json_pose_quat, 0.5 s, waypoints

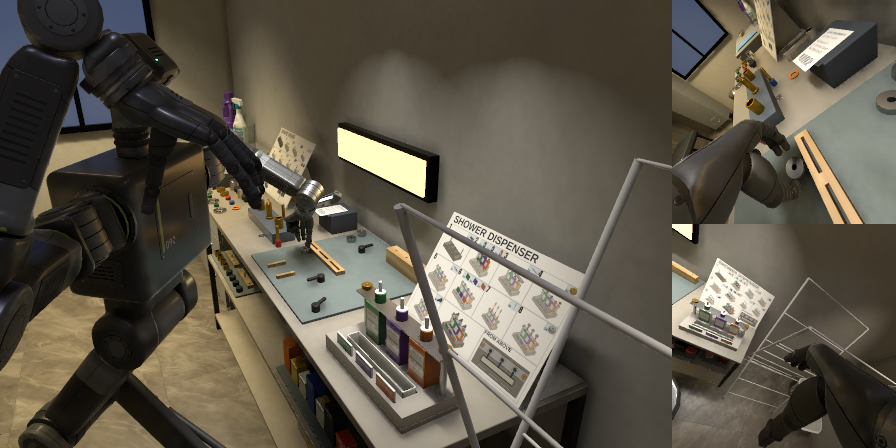R 320 -342 549, 0 0 -100, 89 45 0, 96, tips 15 -12 123, 21 106 124, 4 106 125, -13 107 122, -28 104 102. L 139 644 54, 0 0 -100, 62 -79 0, 45, tips 16 -17 124, 24 -77 125, 6 -77 125, -10 -40 66, -21 -39 60. Base. Camera 596 -845 736, -21 90 -37, 98 22 -2
{"right": {"position": [0.320, -0.342, 0.549], "rotation": [0.000, 0.525, 0.851, 0.000], "gripper": 0.096, "thumb": [0.015, -0.012, 0.123], "index": [0.021, 0.106, 0.124], "middle": [0.004, 0.106, 0.125], "ring": [-0.013, 0.107, 0.122], "little": [-0.028, 0.104, 0.102]}, "left": {"position": [0.139, 0.644, 0.054], "rotation": [0.001, 0.945, 0.326, 0.002], "gripper": 0.045, "thumb": [0.016, -0.017, 0.124], "index": [0.024, -0.077, 0.125], "middle": [0.006, -0.077, 0.125], "ring": [-0.010, -0.040, 0.066], "little": [-0.021, -0.039, 0.060]}, "base": [0.000, 0.000, 0.000]}

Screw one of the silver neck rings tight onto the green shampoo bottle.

{"right": {"rotation": [-0.001, 0.526, 0.850, 0.001]}, "left": {"position": [0.139, 0.644, 0.024], "rotation": [-0.001, 0.945, 0.326, 0.001], "gripper": 0.044, "thumb": [0.015, -0.017, 0.124], "middle": [0.006, -0.077, 0.126], "ring": [-0.010, -0.040, 0.065], "little": [-0.021, -0.040, 0.060]}}
